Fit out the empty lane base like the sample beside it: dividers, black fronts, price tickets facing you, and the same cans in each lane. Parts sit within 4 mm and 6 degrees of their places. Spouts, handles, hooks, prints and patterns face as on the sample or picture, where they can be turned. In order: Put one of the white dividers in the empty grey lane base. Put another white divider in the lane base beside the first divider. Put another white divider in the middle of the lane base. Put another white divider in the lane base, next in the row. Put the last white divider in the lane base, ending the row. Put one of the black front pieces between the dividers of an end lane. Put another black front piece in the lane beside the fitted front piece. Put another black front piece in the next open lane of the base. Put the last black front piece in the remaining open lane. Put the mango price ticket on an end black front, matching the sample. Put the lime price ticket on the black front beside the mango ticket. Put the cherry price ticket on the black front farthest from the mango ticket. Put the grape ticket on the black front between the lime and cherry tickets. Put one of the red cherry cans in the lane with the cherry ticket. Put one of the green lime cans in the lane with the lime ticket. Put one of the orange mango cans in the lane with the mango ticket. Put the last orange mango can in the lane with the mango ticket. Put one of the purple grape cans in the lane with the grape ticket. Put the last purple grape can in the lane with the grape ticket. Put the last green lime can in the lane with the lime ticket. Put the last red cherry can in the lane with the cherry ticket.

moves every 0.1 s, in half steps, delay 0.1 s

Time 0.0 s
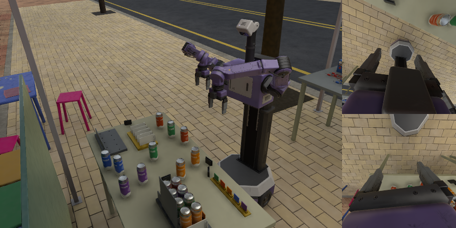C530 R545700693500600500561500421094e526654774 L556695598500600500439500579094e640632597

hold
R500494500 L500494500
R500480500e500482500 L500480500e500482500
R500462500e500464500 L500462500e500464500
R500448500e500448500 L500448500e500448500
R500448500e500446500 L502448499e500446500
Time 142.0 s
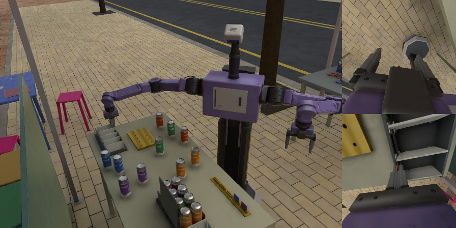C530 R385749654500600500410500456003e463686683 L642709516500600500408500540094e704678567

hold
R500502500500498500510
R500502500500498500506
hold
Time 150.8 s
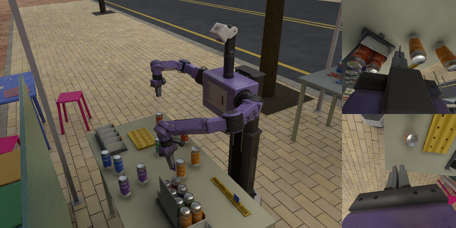C530 R468709689500600500425500433007e515678750 L485733526515598488562500578003e560663513

B500500433
R501500497 B500500441
B500500448
L501500497 B500500457
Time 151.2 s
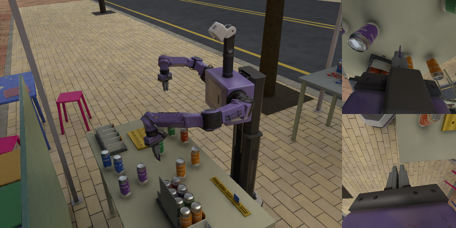C530 R480709710500600500414500449007e539678762 L467733547513598485576500565003e537663520

L501500497500498500500 B500500466
R499500498 B500500476
L503500497 B500500486
R498500496 B501500493
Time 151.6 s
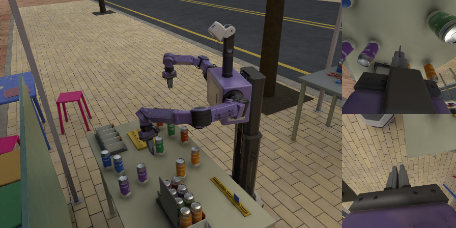C530 R487709719500600500410500457007e552678766 L459733559511598484581500559003e525663526

B507500489
B515500477
R496500502 L496502502 B524499461
B532499448
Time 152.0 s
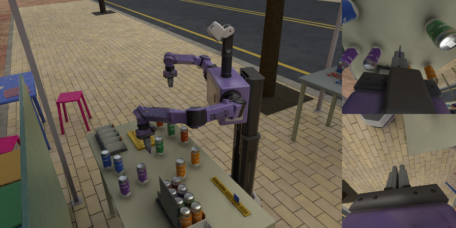C530 R488709723500600501408500461007e554678767 L453732563510598484583500555003e519663528

R496502506 L494502505 B539498437
B544497430
R501500502 B547497424
L499500503 B549497424
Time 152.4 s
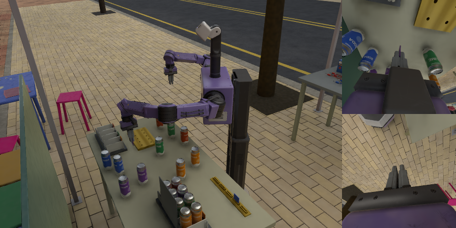C530 R489709740500600501402500479007e562678770 L424733590508598482592500539003e486663541

B548497424
L501500502 B546497426
B541497433
B536498443
